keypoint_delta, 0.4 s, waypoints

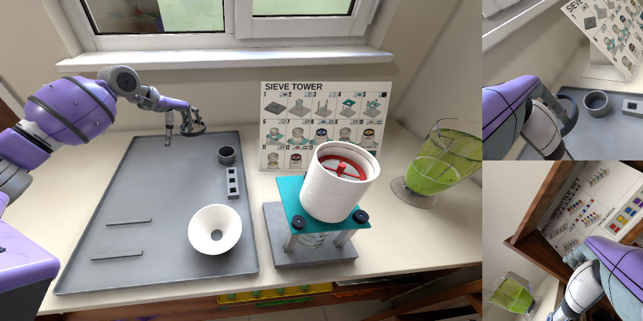R 355 408 -59, 21 0 98, 98 0 -21, 96, tips 15 -12 123, 21 106 124, 4 106 125, -13 107 122. L -175 353 506, 14 99 -4, -61 6 -79, 93, tips 16 26 117, 21 -52 123, 3 -112 123, -13 -54 120. Base. Head 24 43. Camera 502, 0 69 73, 100 0 0

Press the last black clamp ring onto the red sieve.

R500500500t500500500i500500500m500500500r500500500 L564452445484502504517499485t500501500i501501500m502496499r501501500
